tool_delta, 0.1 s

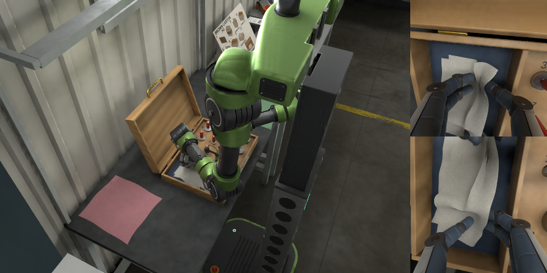R 48 1317 1023, -22 98 -3, 26 9 96, 16, tips 0 -17 145, 12 17 147, -12 16 147. L -81 1317 1084, -5 99 -11, 44 12 89, 17, tips 0 18 145, 12 -16 146, -12 -16 146. Base. Camera 1357, 0 73 69, 100 0 0

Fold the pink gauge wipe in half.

R501500499500500500499t500500500i500501500m500500500 L500500499500500500499t500500500i500499500m500499500 B500500500
